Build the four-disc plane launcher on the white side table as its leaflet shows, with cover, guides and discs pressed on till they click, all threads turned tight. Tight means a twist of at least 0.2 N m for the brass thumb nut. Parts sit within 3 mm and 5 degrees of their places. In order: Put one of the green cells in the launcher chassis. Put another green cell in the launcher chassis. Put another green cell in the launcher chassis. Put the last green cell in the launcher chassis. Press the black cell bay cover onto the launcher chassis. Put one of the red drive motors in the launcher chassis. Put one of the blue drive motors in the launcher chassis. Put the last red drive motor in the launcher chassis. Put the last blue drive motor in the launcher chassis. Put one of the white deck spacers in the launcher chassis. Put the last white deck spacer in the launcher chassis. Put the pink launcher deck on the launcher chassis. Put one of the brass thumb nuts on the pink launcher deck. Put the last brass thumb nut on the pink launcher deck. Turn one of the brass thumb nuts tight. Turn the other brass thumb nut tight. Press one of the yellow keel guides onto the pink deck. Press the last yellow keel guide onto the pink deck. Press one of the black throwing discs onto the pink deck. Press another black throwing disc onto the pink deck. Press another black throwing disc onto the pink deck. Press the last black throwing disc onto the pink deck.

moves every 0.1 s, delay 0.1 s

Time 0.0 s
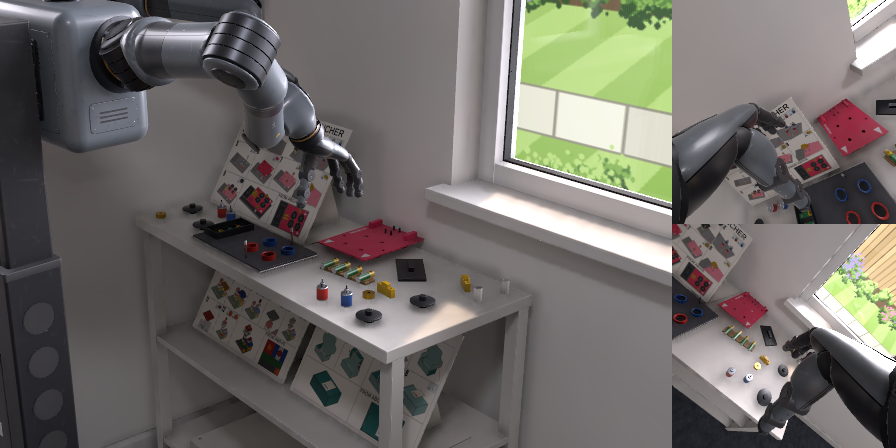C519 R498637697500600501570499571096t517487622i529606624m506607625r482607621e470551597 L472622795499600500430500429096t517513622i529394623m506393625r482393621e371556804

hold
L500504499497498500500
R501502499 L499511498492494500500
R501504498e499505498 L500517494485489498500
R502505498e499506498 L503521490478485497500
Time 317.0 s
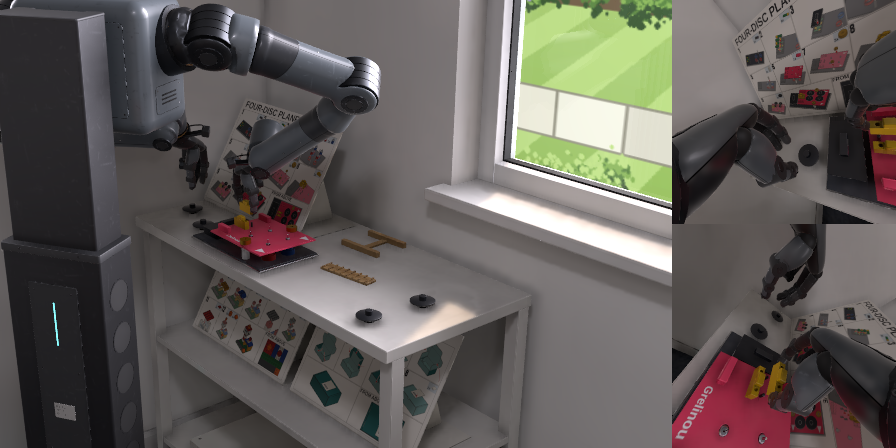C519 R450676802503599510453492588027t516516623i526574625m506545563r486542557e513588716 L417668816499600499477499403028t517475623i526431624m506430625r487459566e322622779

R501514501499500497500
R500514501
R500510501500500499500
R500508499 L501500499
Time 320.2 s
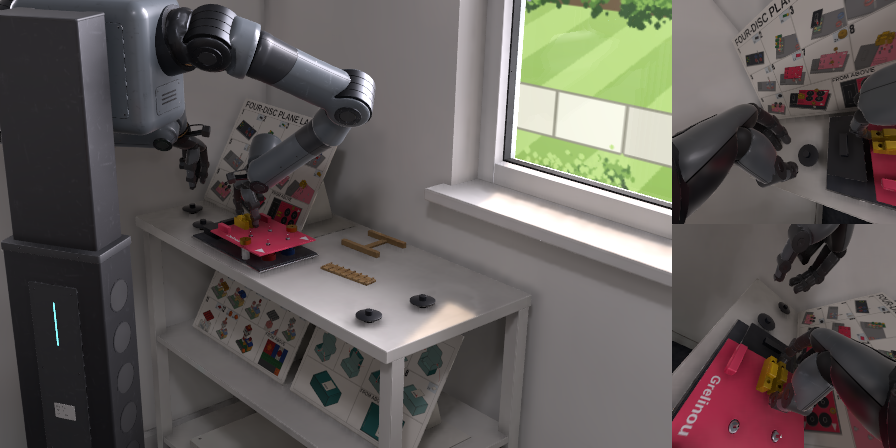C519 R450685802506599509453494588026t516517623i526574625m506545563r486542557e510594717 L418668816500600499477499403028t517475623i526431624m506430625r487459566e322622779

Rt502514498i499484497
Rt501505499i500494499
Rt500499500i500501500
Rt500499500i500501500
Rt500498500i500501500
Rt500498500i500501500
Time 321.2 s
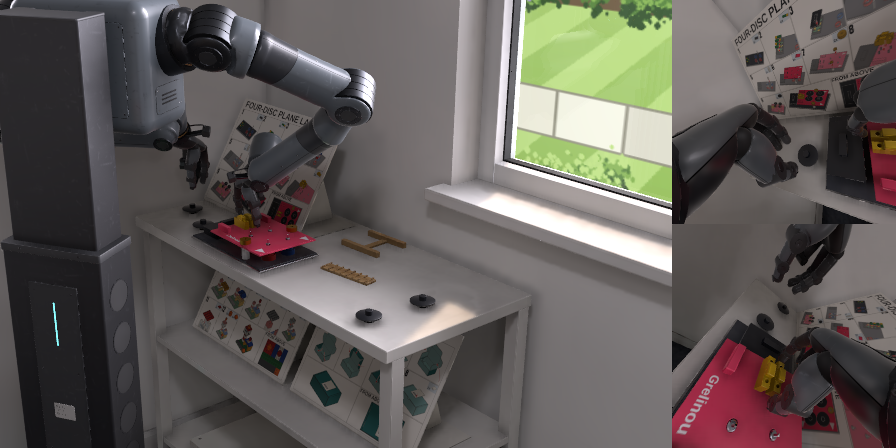C519 R450685802506599510453494588037t516510624i527582625m506544567r487541560e510594717 L418668815499600499477499403028t517475623i526431624m506430625r487459566e322622779

R500499500m500500506r500499505
R500495500r500499504
R499489500m500500502r500500503
R499482500
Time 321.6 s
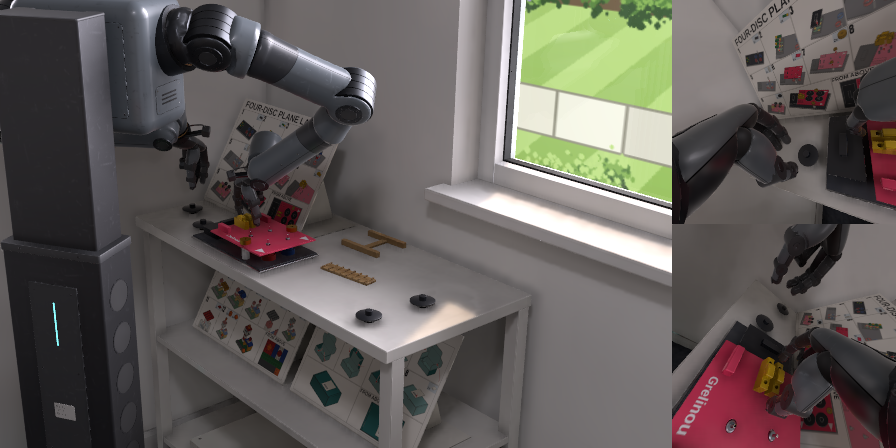C519 R450683802506599510453494588038t516509624i527583625m506544574r487540566e511593717 L418668815499600499477499403028t517475623i526431624m506430625r487459566e322622779

R499476500m500500501e507480504
R500479499e506481505
R500484500e505486501
R500492499e502494500
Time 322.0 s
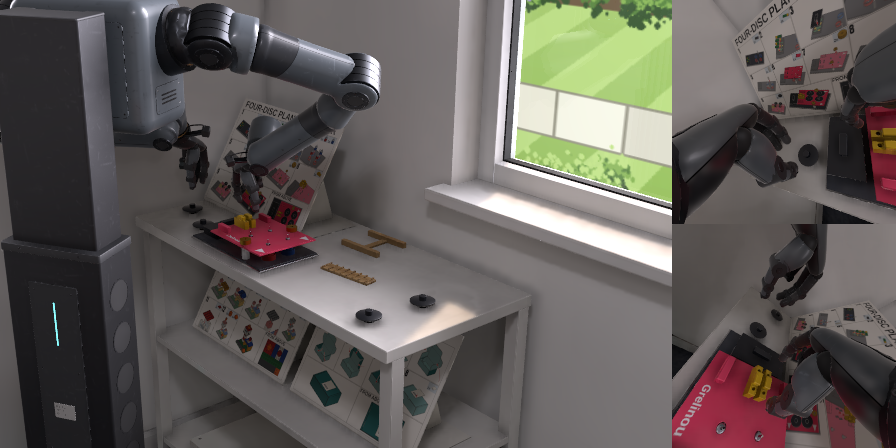C519 R450675802506599510453494588038t516509624i527583625m506544575r487541567e513587718 L418668815499600499477499403028t517475623i526431624m506430625r487459566e322622779

R500496500e501497500
hold
R500500500
hold
Rt500498500i500504500m500500504
Rt500491501i501510501m500503521
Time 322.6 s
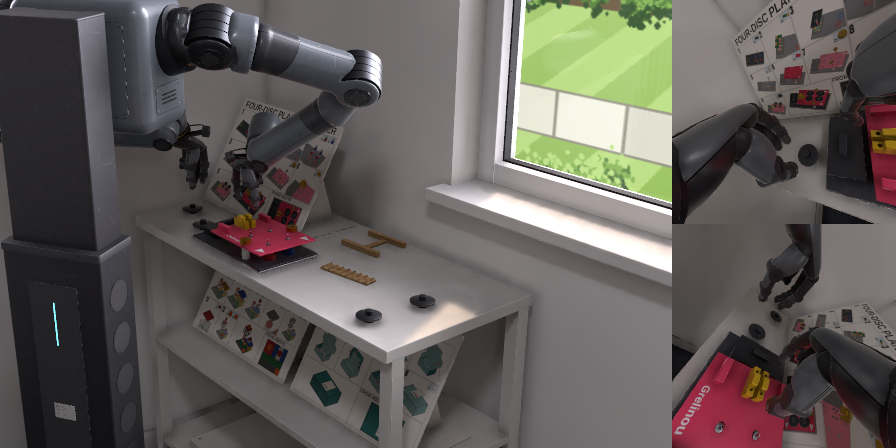C519 R450673802506599510453494588038t516509624i527583625m506544575r487541567e514585718 L418668815499600499477499403028t517475623i526431624m506430625r487459566e322622779

Rt500484500i502518500m500523542
Rt501481498i502518498m500555544
Ri501511498m500554529
Ri501505498m500542508
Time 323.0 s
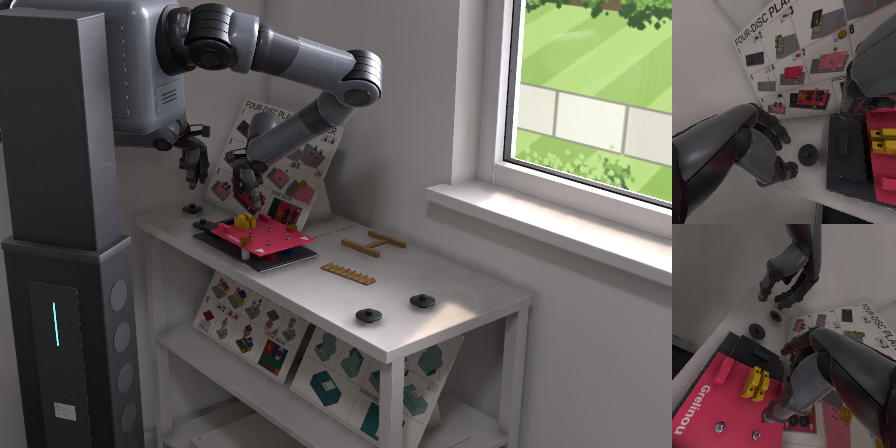C519 R450673802506599510453494588071t516495624i529601625m506564616r487541567e514585717 L418668815499600499477499403028t517475623i526431624m506430625r487459566e322622779

Rt500497499m500519499
Rm500509499
hold
hold
